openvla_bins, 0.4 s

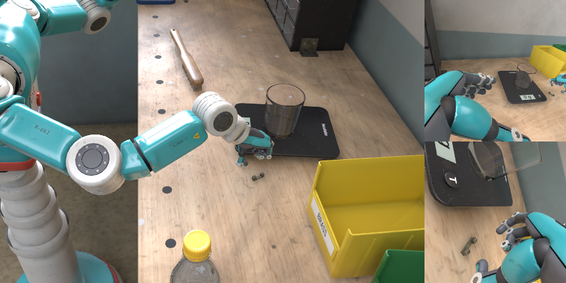R 83 39 811, 10 82 57, 88 -34 34, 22, tips 10 9 72, 10 53 73, 4 28 49, -6 26 43, -14 26 39. L -96 -319 927, 15 95 -29, -98 10 -17, 63, tips 10 8 81, 14 -69 82, 3 -70 83, -8 -70 80, -19 -69 68. Camera 612, 5 -74 -67

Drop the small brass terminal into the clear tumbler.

128 130 127 126 126 128 101 128 128 128 128 128 128 128 128 128 128 128 128 128 128 128 128 128 128 128 128 128 255 128 128 128 128 128 128 128 128 128 128 128 128 128 128 128
